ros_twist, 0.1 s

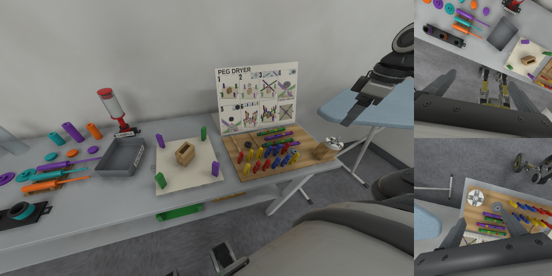R 258 -600 211, 0 0 -100, -30 95 0, 75. L 437 230 425, 0 0 -100, 0 -100 0, 110. Base. Head -24 45. Camera 114 -33 475, 65 -29 -71, -41 -91 0

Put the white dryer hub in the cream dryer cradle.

right_twist: {linear: {x: -0.033, y: -0.079, z: -0.161}, angular: {x: 0.00, y: 0.00, z: 0.17}}
right_gripper: {position: 0.075}
left_twist: {linear: {x: 0.000, y: 0.000, z: 0.000}, angular: {x: 0.00, y: 0.00, z: 0.00}}
left_gripper: {position: 0.110}
cmd_vel: {linear: {x: 0.000, y: 0.000}, angular: {z: 0.00}}
head: {pan: 0.00, tilt: 0.00}
